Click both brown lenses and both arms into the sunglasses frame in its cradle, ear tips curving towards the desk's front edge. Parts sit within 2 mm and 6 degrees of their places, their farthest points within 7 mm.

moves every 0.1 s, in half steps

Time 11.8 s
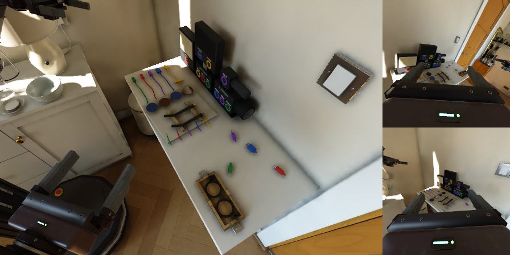C555 R460581289530511595595487471110e379616211 L409579419596508474476474406110e294625416

R498498500 L498498500
B501497500
B505489500
B511477500
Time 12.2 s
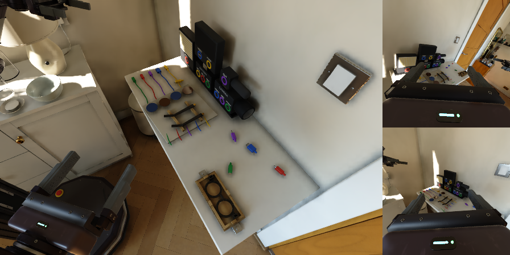C555 R462580288530511595595487471110e380616209 L410579417596508474476474406110e296625415

B516466500
B520457500
B523450500
B525446500
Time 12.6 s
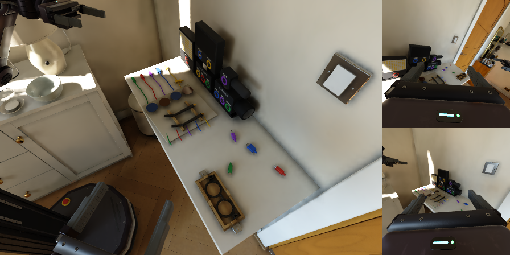C555 R480581272530511595595488471110e396616196 L428578402596509474476474406110e311625402

B526444500
B526444500
B525445499
B523450499
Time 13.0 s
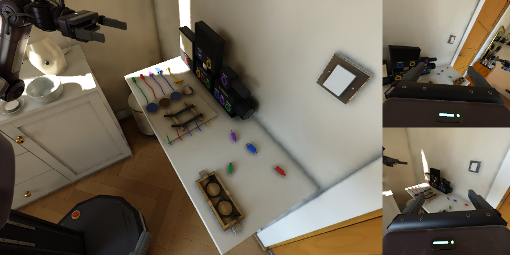C555 R500581254530511595595488471110e416616178 L449579384596509473476474406110e332625384

B520456500
L492500502 B516465500
B511475500
B506486500
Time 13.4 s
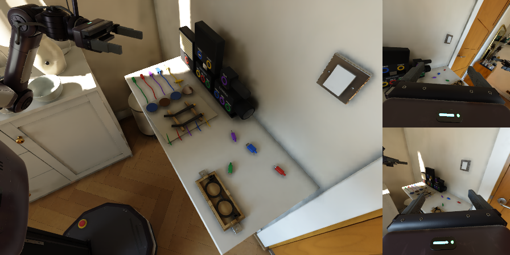C555 R512581243530511595595488471110e429616166 L461579373596509473476474406110e345625371

hold
hold
hold
R500500498
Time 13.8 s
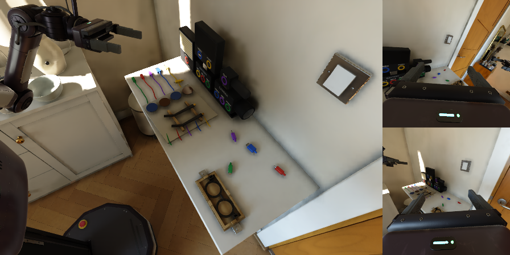C555 R511581244530511595595487471110e430616165 L460579374596508473476474406110e346625371

hold
hold
hold
hold
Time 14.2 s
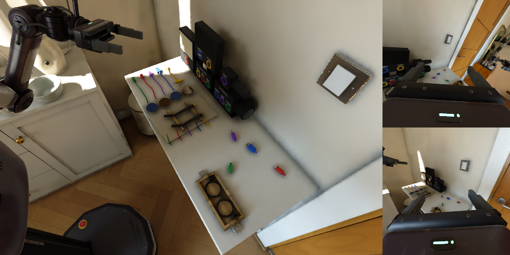C555 R512581243530511595595488471110e430616165 L461579373596508473476474406110e346625371

hold
hold
L504508506500500500460
L511522511500500500460
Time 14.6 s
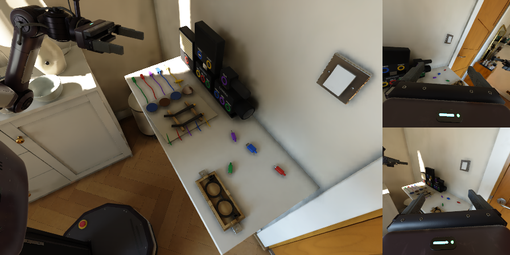C555 R512581243530511595595488471110e430616165 L461580374596508473476474406110e346625371

L519538521500500502460
L528554530502498508500
L538570542507498518500
L545582550510496529460
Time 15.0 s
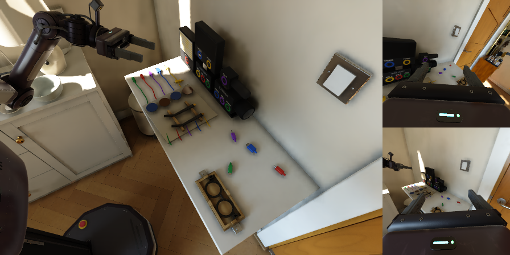C555 R512581243530511595595488471110e430616165 L469594381595519475480475405080e346623374

L547586553512494537471
L547584553514494541500
L543578550515494543500e544428568
L537572548515492543500e559436557
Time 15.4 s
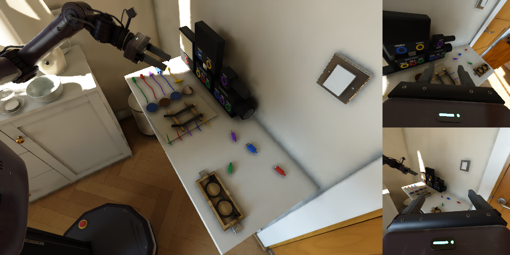C555 R512581244530511595595488471110e430616165 L480612393585550482491481402058e353609388

L533570548514492541500e575454542
L531568548514494541500e594478525
L533570544515494543500e603482516
L534576542517494543500e605466514
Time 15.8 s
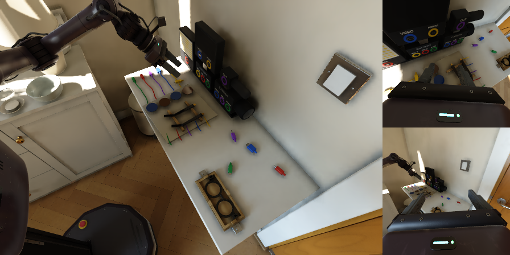C555 R512581244530511595595488471110e430616165 L488629403565575493500490400058e372601395

L532578542516494541500e597458508
L526576539512494535500e590472497
L520568529509496525500
L513558515
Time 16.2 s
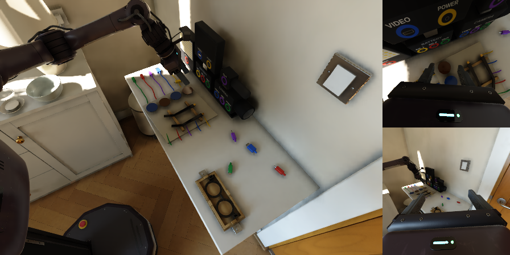C555 R512581244530511595595488471110e430616165 L494645411546589502504500400058e390596394

L506544508502500502500
L500530504
L498516500
L498506498
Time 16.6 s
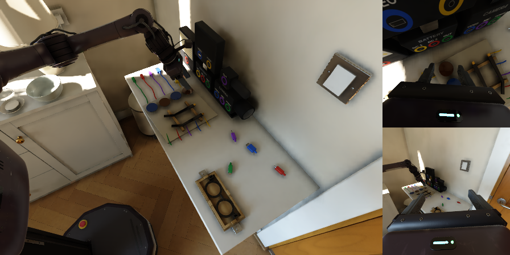C555 R512581244530511595595488471110e430616165 L495651412546589502504500400058e391598393

hold
hold
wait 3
L496498498
hold
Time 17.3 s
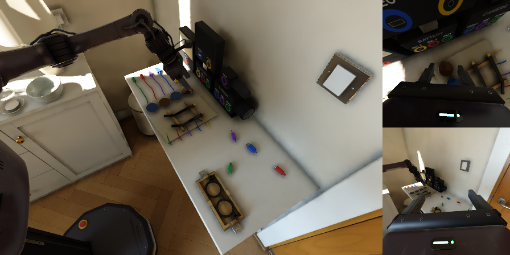C555 R512581244530511595595488471110e430616165 L495651412546589502504500400058e391598393

hold
hold
L498506500
L500516500
L500526498
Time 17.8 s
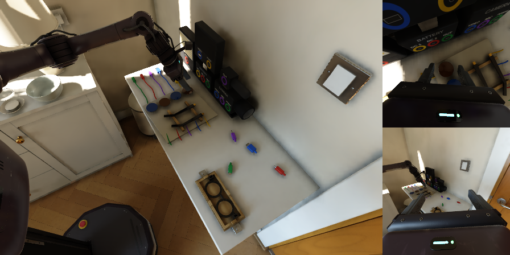C555 R512581244530511595595488471110e430616165 L495654412546589502504500400058e391598393

L500532498
L500530498
L498522498500500502500
L498514498
